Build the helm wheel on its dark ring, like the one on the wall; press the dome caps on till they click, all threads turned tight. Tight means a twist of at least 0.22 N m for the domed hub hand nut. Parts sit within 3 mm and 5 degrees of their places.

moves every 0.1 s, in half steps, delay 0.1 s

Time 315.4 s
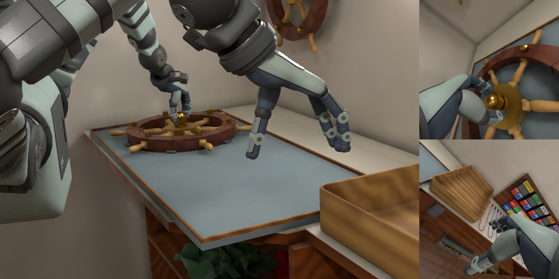C516 R521548415500600500598500521081t513490603i518589604m503590605r489590602e442521389 L472591642499600499477499403041t512487604i520434605m505433605r492466555e451497567

L499500502501390498500
L497500503501390498500
L497500503500392500500
L497498500500406500500
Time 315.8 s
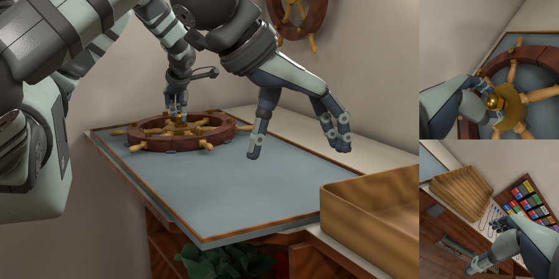C516 R521548415500600500598500521081t513490603i518589604m503590605r489590602e442521389 L472591643500600499552500415041t512487604i520434605m505433605r492466555e460504564

L497500500500428500500
L496500499500460500500
hold
L497498500500498500500
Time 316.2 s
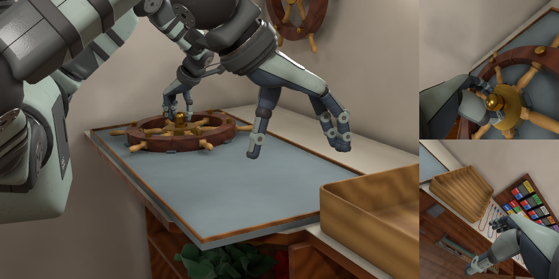C516 R521547416500600500598500521081t513490603i518589604m503590605r489590602e441521389 L472591642500600499578500437041t512487604i520434605m505433605r492466555e462507569

hold
hold
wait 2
L496500502
hold
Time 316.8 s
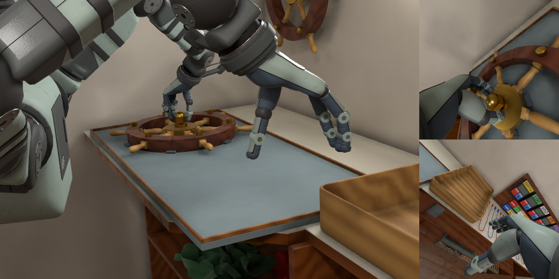C516 R521548416500600500598500521081t513490603i518589604m503590605r489590602e442521389 L472591643499600499578500437041t512487604i520434605m505433605r492466555e462507569

L497500503
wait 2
L497500500
Lt500496500i500503500m500503500
Lt500495500i500505500m500504500
Li500505500m500504500
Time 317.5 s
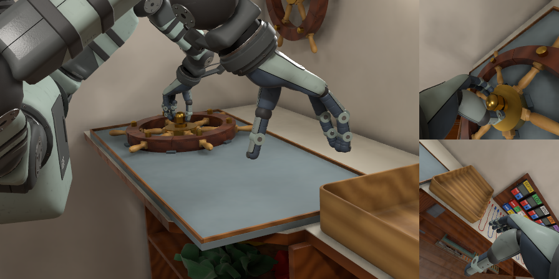C516 R521548416500600500598500521081t513490603i518589604m503590605r489590602e442521389 L472591643500600499578500437039t512486604i520435605m505435605r492466555e462507569

Lt500499500i500505500m500504500
Lt500501500i500505500m500504500
Li500505500m500504500
Li500505500m500504500
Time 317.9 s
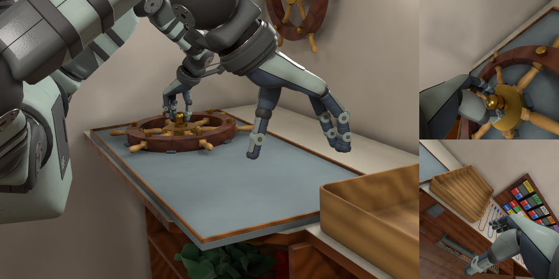C516 R521548416500600500598500521081t513490603i518589604m503590605r489590602e442521389 L472591643500600499578500437032t512485605i520442605m505440605r492466555e462507569

Li500505500m500504500
Li500499500m500504501
Li500499500m500504501
Lt501496500i500503500m500501500
Lt501489499i499507499m500503498r500500499
Lt501489498r500500497
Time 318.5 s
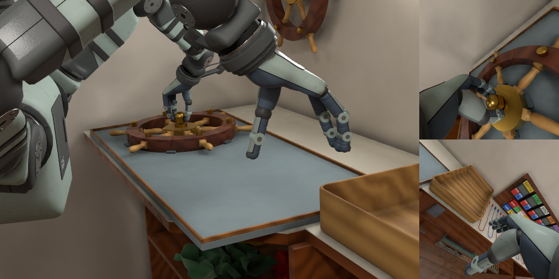C516 R521548416500600500598500521081t513490603i518589604m503590605r489590602e442521389 L472591643500600499578500437028t512484605i520444606m505443606r492466555e462507569

Lt501488498i499507498m500505498
L499500502500514500500m500505498
L499500502500540500500r500500498
L499500502500568500500i499507498r500500498
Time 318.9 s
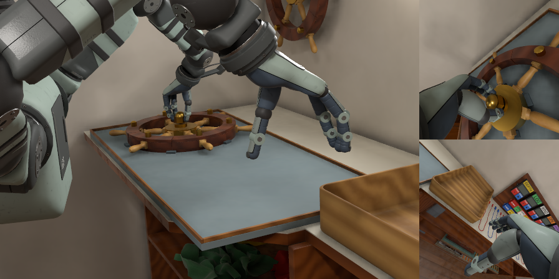C516 R521548416500600500598500521081t513490603i518589604m503590605r489590602e442521389 L472591643499600499569500428027t512483604i520445606m505444605r492466552e461506567

L499500502498592499500r500500498
L500500500498604499500
L500500500500608500500r500499498
L500500500500610500500
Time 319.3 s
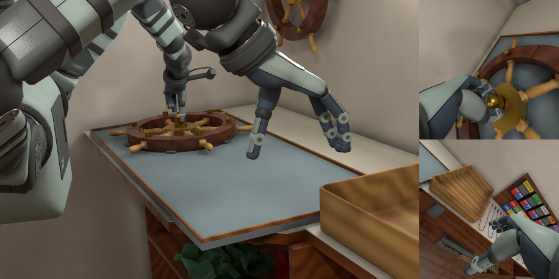C516 R521548416500600500598500521081t513490603i518589604m503590605r489590602e442521389 L472591643499600499506499400027t513483604i520444606m505444605r492466550e455499564

L500500500498610499500t500487497i499509497r500499498
L499500502498608499500t500488498r500499498
L497500500500608500500t500487497m500505498
L498500499501610498500t500490498i499508498m500504499
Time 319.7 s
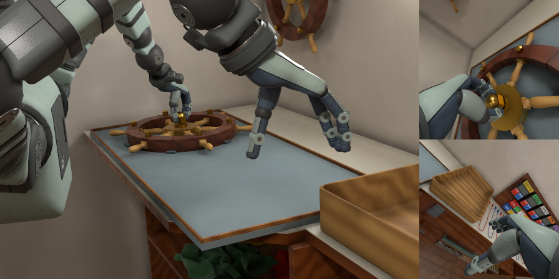C516 R521547416500600500598500521081t513490603i518589604m503590605r489590602e442521389 L472591643499600499434499425026t513483604i520444605m505444605r491464547e440493579

L498500499500612500500t501488498i498509498m500505499e438516596
L500500500500612500500t501490498i499508498m500504499e471536588
L498500499500612500500e489548582
L498500499500610500500t500487497
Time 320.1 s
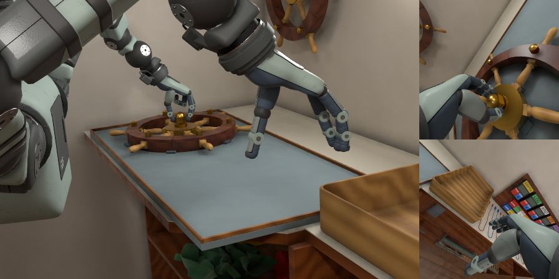C516 R521547416500600500598500521081t513490603i518589604m503590605r489590602e442521389 L473591642500600500400500495026t513483604i521444606m505444605r491464547e432499598

L497500497498610499500t500485496i498509497m500505498
L497500497498610499500t500484496i498510497
L497500497500610500500
L497500497500608500500t500487497i499509497m500504498e477590572
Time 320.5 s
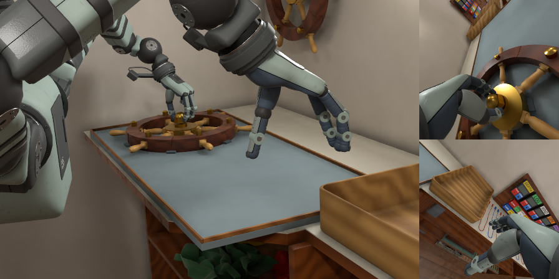C516 R521547416500600500598500521081t513490603i518589604m503590605r489590602e442521389 L473592642500600499427501569026t513483604i520444605m505445605r491464547e429513614

L497500500500606500500t500485496i499510497m500505498e473592563
L496498502500604500500t501484496e487582547
L495498503500606500500i498511497
L496498502500606500500t500486497e540538502
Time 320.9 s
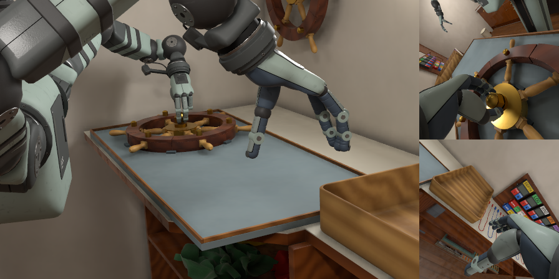C516 R521547416500600500598500521081t513490603i518589604m503590605r489590602e442521389 L472592642501600500496501600025t512481604i521443606m505443605r491464547e426530624

L496498502502608501500e562504479
L497498500502610501500t502488497i498514496m500508497e573480462
L497498500500610503500e579470449
L497498500500602503500e577468442
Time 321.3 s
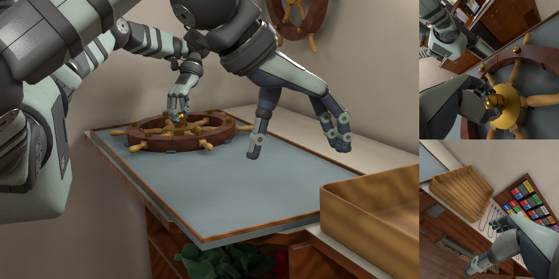C516 R521548415500600500598500521081t513490603i518589604m503590605r489590602e442521389 L472592642501600499568500574025t511481604i520443606m505443605r491464547e439528617

L497498500502584501500e566474443
L499498502500560500500e548482454
L499498502500530500500
Lt504486497i498512496m500506498
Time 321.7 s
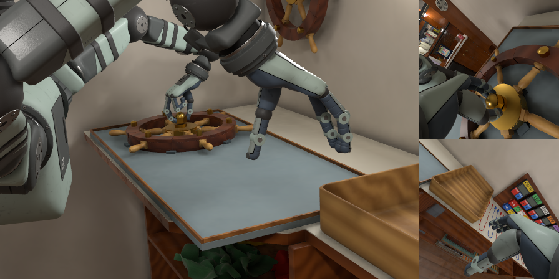C516 R521548415500600500598500521081t513490603i518589604m503590605r489590602e442521389 L472592642500600498593501537025t511482604i520444605m505444605r491464547e449524609

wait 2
L499500502t502492498i499507498m500504499
Lt500499500i500501500m500501500
Lt500501500i500499500m500499500
L499498502
Lt501501500i500499500m500499500
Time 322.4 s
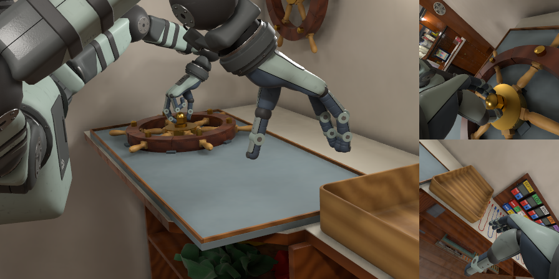C516 R521548416500600500598500521081t513490603i518589604m503590605r489590602e442521389 L472592642500600498593500536028t510483604i520442606m504442605r491464547e449524609

L498496499502494501500
L497498497502474501500t500505500i500496500m500496500
L497500497500448500500t501506500i500490499m501492499r500501504
L498500499501422498500i500492500
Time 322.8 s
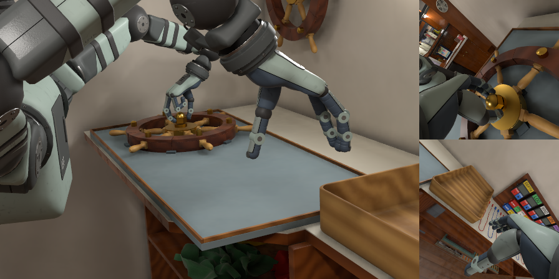C516 R521548416500600500598500521081t513490603i518589604m503590605r489590602e442521389 L472592642500600499588501548034t511485604i520440606m504439605r492464547e446524611

L497500500501404498500t502502501i500496500m501496500r500501504
L498498499500396500500t501499500r500501504
L498498499500394500500r500501504
L500498497500396500500
